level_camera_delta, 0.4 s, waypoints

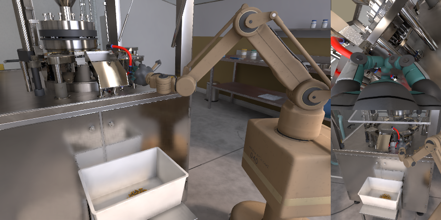R -157 180 1069, -69 -13 71, 4 98 22, 4, tips 0 -15 107, 7 4 108, -12 7 110. Camera 1236, 0 34 94, 100 0 0

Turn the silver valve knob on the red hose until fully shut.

R499500500476486479496t500508493i489493486m512493487
